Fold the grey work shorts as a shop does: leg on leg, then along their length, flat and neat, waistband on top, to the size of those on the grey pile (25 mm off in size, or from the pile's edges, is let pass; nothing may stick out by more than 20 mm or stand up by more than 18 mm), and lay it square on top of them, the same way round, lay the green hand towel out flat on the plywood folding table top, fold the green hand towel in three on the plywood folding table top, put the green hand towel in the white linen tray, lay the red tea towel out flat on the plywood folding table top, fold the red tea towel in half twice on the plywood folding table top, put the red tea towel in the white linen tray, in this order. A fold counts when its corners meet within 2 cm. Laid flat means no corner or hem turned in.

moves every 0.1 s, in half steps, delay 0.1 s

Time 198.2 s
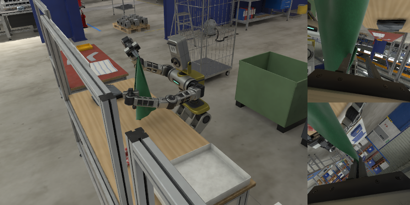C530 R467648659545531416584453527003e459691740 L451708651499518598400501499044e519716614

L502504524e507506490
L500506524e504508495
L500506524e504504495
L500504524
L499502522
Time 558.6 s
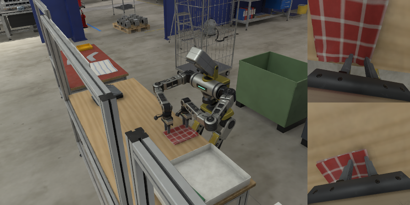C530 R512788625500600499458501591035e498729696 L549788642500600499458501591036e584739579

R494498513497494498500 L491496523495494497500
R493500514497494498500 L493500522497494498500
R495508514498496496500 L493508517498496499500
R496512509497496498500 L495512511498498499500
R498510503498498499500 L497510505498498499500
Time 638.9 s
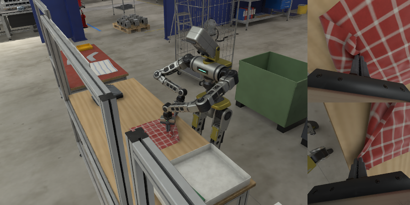C530 R531791680470594484417466456002e500721741 L514790628500600500404500527003e573711593

L485494504
L477486506500500500523
L479474505
L485468504500494500500
L493472503500480500500
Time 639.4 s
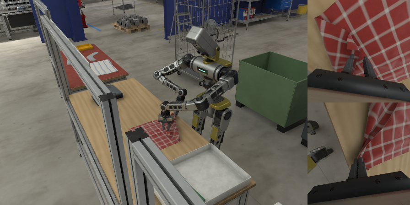C530 R531791680470594484417466456002e500721741 L510786629500600500404500526028e570710596

L501478498500470500503
L505482493500466500500
L507482493500464500500
L507480493500464500500
L508482491498464499500
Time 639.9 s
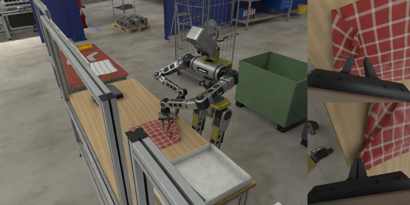C530 R531791680470594484417466456002e500721741 L511780628500600500400500497031e571707594

L510484492500464500500
L510486492500464500503
L510488490500466500500
L510492492500466500500
L510494492500464500500
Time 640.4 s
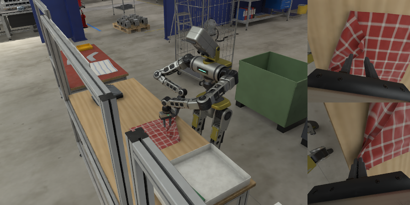C530 R531791680470594484417466456002e500721741 L513776626500600500407500463034e573706590

L510496492500464500500
L511498491501466498500
L513498492501466498500
L513496492500464500500
L513496492500464500503
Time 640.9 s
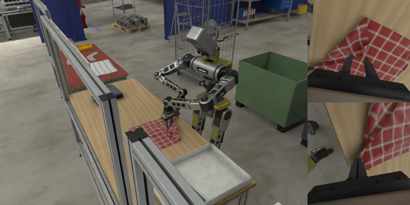C530 R531791680470594484417466456002e500721741 L516775624500600500425500434034e576706587

L513498492500466500500
L513500492500466500500
L514500490500464500500
L513498492500468500500
hold
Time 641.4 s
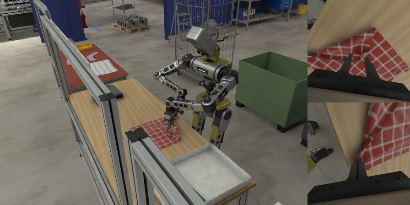C530 R531791680470594484417466456002e500721741 L520775621500600500449500414037e580707584

L501500498498496499500
hold
hold
L500504500493510507500
L500510500484520516500
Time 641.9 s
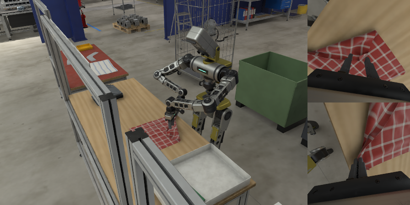C530 R531791680470594484417466456002e500721741 L520775621500600499455499411037e580707583

L500512500482522519500
L497510501482522519500
L498510499480522518500
L500512500480522518500
L500512500482522519500
